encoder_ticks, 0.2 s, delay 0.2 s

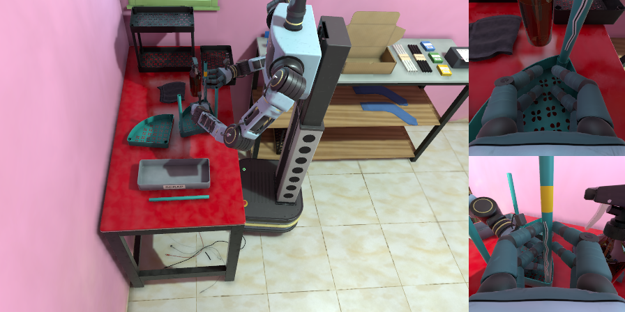R joints -40 14 2 109 131 -38 -35, 375 -164 155, 81 59 0, 59 -81 0, 8, tips 18 -11 130, 19 13 130, -19 13 130, -19 -11 130. L joints 31 16 -74 71 88 -28 26, 403 -118 31, 9 -81 -57, -99 -12 0, 12, tips 19 14 131, 19 -14 131, -19 -14 131, -19 14 131. Torso joints 762. Base. Camera 269 1124 1266, -3 -61 -79, -100 -3 6
1597,2209,2067,3291,3540,1613,1652,8,18,-11,130,19,13,130,-19,13,130,-19,-11,130,2400,2230,1209,2861,3051,1732,2342,12,19,14,131,19,-14,131,-19,-14,131,-19,14,131,762,0,0,2048

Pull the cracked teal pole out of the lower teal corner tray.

1590,2217,2067,3309,3539,1622,1664,0,19,17,111,19,-29,98,-19,-29,98,-19,29,98,2391,2216,1212,2827,3067,1730,2306,12,19,15,131,19,-14,131,-19,-38,135,-19,30,135,762,0,0,2048
